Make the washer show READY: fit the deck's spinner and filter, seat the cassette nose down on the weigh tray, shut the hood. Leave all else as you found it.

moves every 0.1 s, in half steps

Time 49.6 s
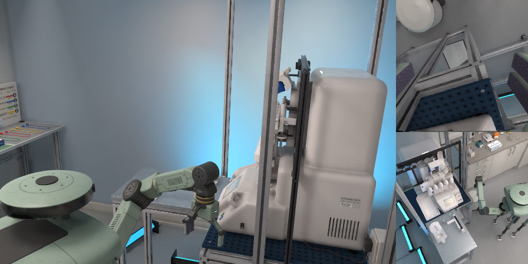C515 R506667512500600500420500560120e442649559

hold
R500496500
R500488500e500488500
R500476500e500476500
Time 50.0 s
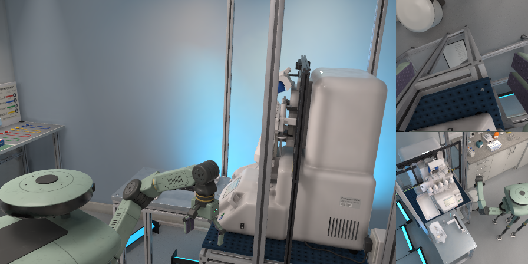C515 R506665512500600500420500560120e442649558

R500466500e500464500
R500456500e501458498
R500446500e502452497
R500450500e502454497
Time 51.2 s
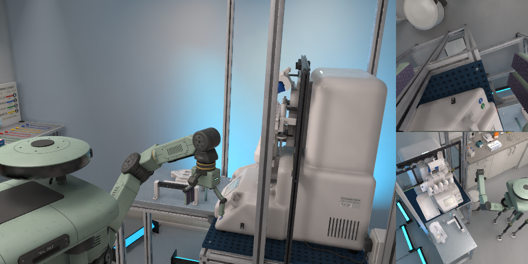C515 R506638512500600500420500560120e442621558

R500460500e500460500
R500458500e500458500
R500458500e500458500
R500462500e500460500
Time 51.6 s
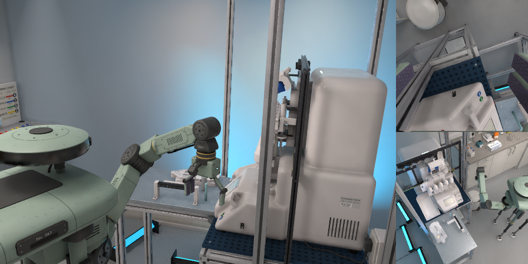C515 R506628512500600500420500560120e442612558

R500462500e499460502
R500468500e500462504
R500480500e500472504
R500490500
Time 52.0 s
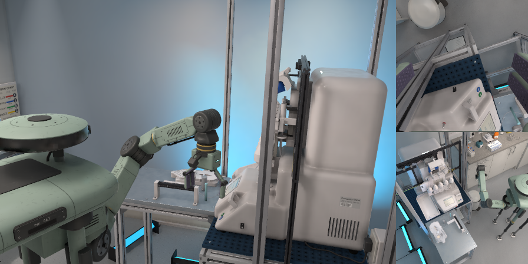C515 R506622512500600500420500560120e442604559

R500498500
hold
hold
R498504527496486500460
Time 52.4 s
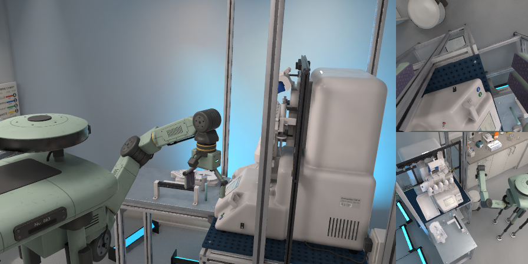C515 R506622512500600500419500559120e442604559

R498510556491470499460
R496518583487456499460
R495520596484448500460
R496522604484444500460
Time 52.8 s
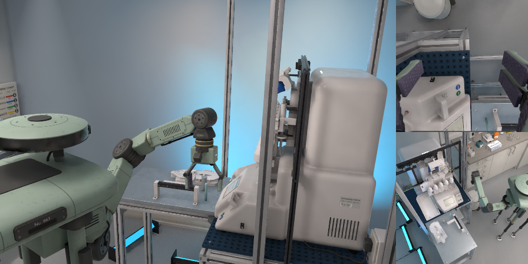C515 R506626531502599489404505528097e433609565

R496522604486444501460
R496522606484444500460
R497520602485446498460
R497522605486444496500e450518515
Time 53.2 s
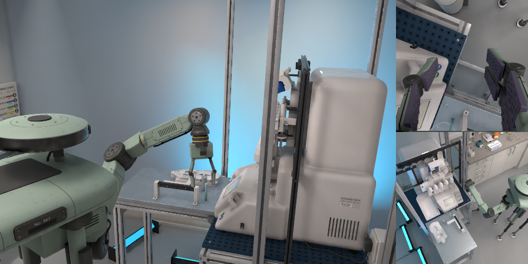C515 R505630551507598480401506491065e423615571

R496522606486442496500
R495522605487444495500
R497522605490446494500
R498522603490446494500
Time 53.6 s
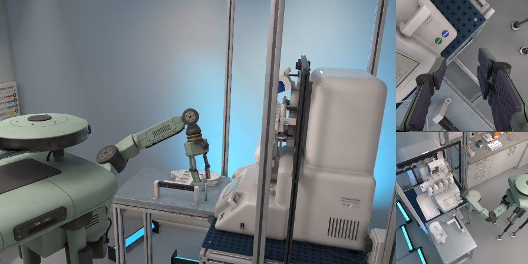C515 R505635574520595476413506450043e414619574

R497522605489444491500
R498520603491444488500
R496522606494444487500
R498522607494444487500
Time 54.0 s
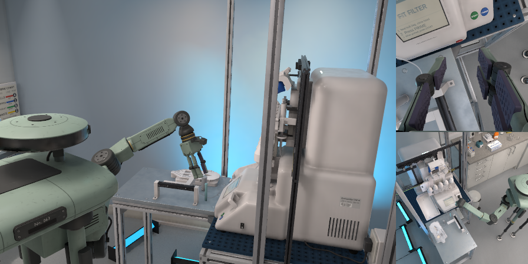C515 R505640597536591480442505419043e408624575

R499522606495444485500
R499520606496442484500
R495520608497442485500
R497520605497444485500
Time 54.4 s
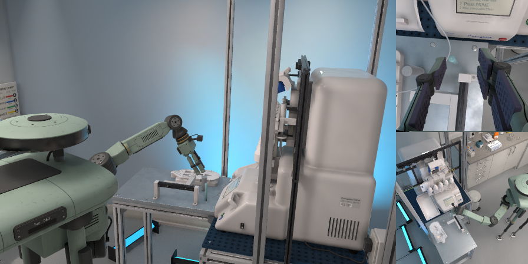C515 R504646623553585497487505401043e404628577

R498522607498444483500
R498520607500444484500
R497520605499444486500
R499516590499452486500
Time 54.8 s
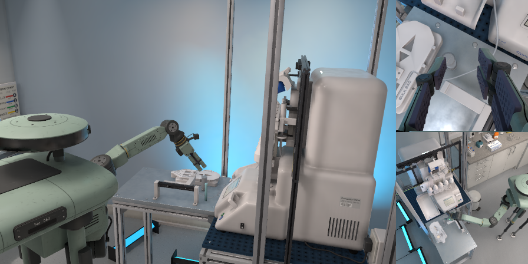C515 R503650646558579518528501404043e403631578

R501512567500464488500
R500506537501480494500
hold
hold
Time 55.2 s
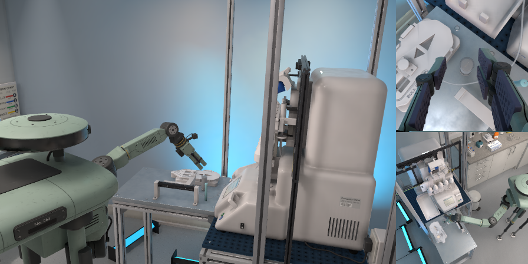C515 R503652652559577525540500408043e404632578

hold
hold
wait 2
R503498499
hold
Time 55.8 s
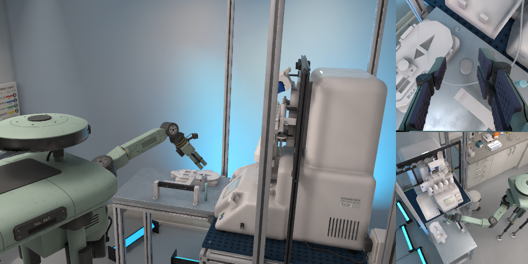C515 R504651652559577525539500408043e404632578

hold
hold
R498522492500498500500
R495544485
R497558489
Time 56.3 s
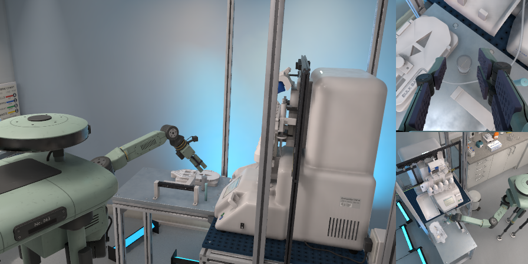C515 R503654651559577526540500408043e401633578

R506558494
R514556499
R519548504
R517536507
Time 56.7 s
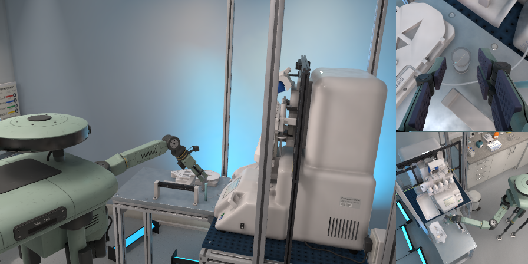C515 R506668650559577526540500408043e400639579

R514524508
R513518505
R513516505
R507510504
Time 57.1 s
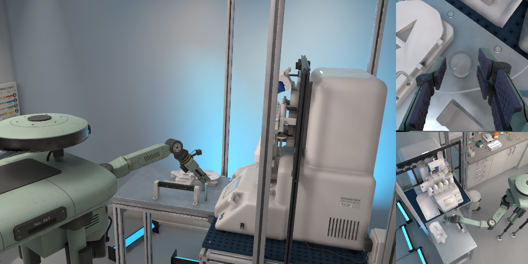C515 R509672652559577526540500408043e403641580

hold
hold
R500500500500500500478
hold
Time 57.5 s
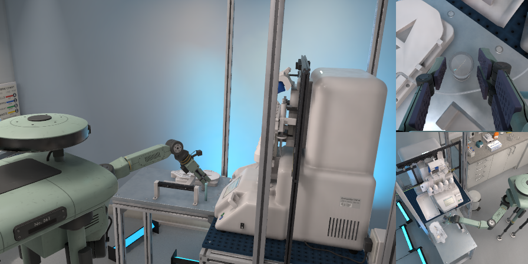C515 R509673652559577526540500408042e403642580

hold
hold
hold
hold
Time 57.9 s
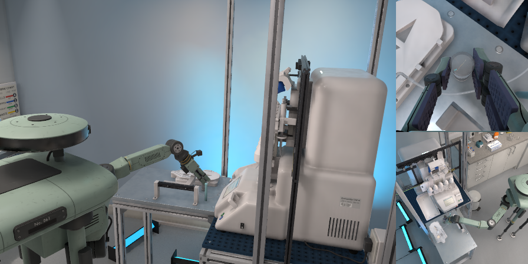C515 R509673652559577526540500408029e403642580

hold
hold
R500500500500500500504
hold
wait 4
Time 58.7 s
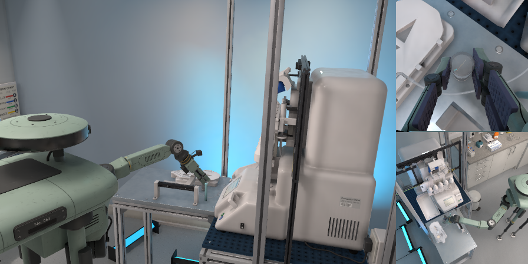C515 R509673652559577526540500408029e403642580

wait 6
R499500502
hold
hold
hold
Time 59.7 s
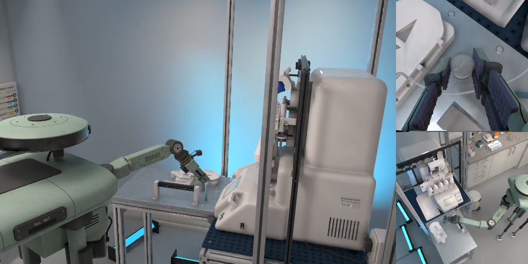C515 R509673652559577526540500408029e404642580

R500478500
R500454500
R499426497
R496406500
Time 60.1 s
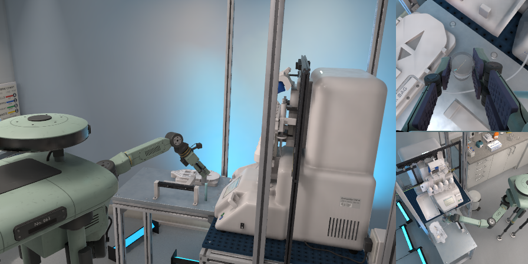C515 R509661652559577526540500408029e405637579

R479400500
R458410501
R426438501
R402470501
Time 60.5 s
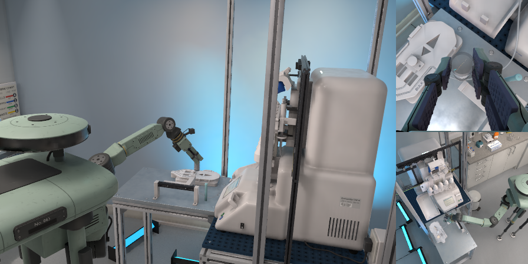C515 R497645652558577526540501409029e402629577

R392490500
R389498501
R387502500
R387502500
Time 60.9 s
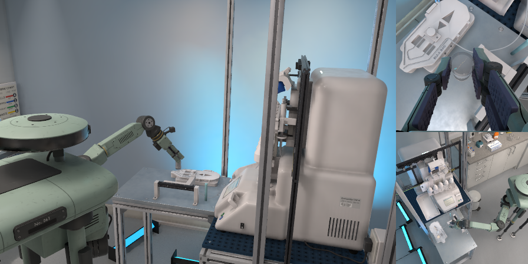C515 R476644652559577526540501409029e384630573

R384502500
R387504500
R392510500
R396526500e441516471
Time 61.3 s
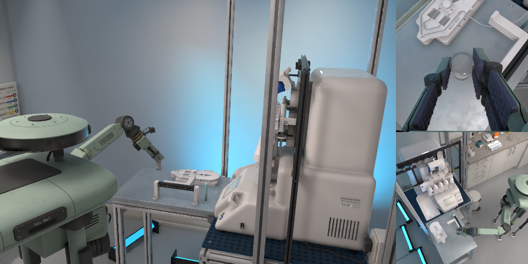C515 R449645653559577526540500408029e369633567

R427558502
R462590501
R486602501
R496592500
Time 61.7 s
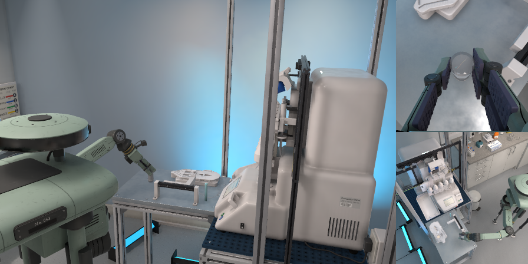C515 R441664653559577526540500408029e360643564

R500560500
R501540498
R498524499
R498518499
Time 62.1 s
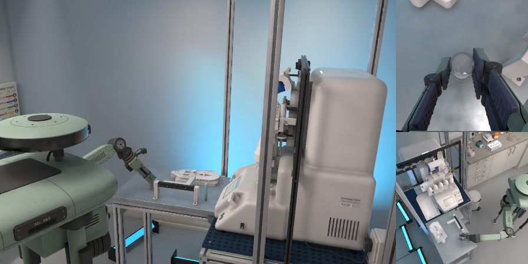C515 R441672653559577526540500408029e358648563

R500508500
hold
hold
R500500500500500500514
hold
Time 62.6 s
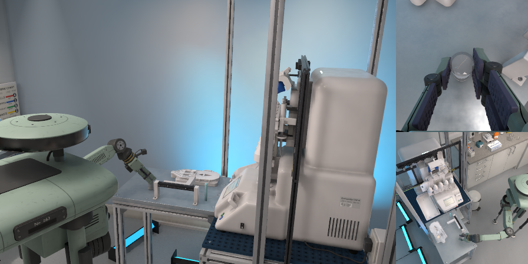C515 R441673653559577526540500408029e358648563

hold
hold
hold
hold
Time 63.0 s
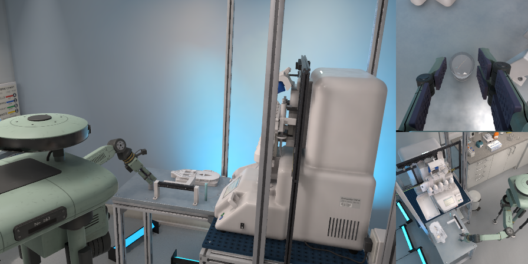C515 R441673653559577526540500408043e358648563

R498502499502500492500
R494502499508500482500
R489504496513500469500
R483504493519500458500
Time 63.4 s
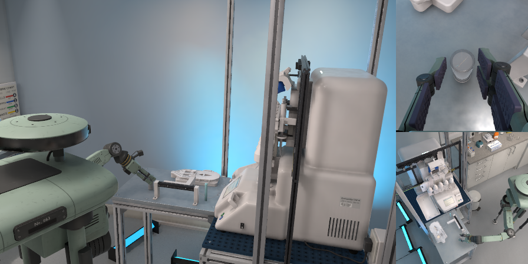C515 R440673652568567530540500408043e353656560

R480506491522500450500
R480506491523500448500
R483506493522500453500
R485504494518500460500
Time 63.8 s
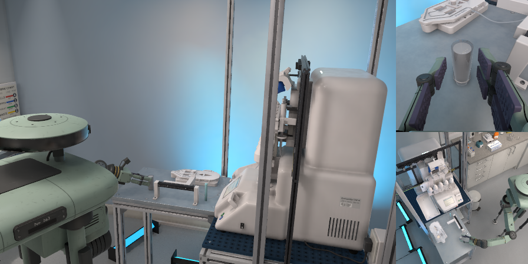C515 R435674651586533538541500409043e347683549

R491502495510500474500
R496502500504500489500
hold
R500500500
